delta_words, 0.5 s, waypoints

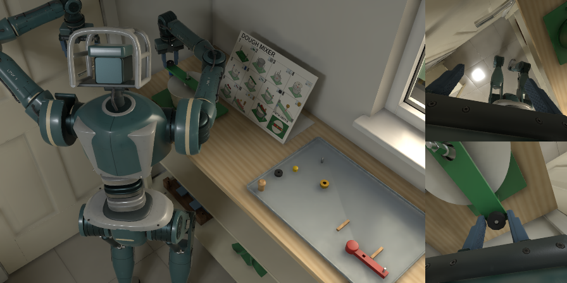R -187 1218 1614, -2 100 2, -93 -1 -37, 39. L -479 1026 1414, 0 100 0, 100 0 -9, 110. Base. Camera 2203, -1 73 69, 100 1 0

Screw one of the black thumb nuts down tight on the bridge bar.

R right 0 ccw 4 close 39 B500500500
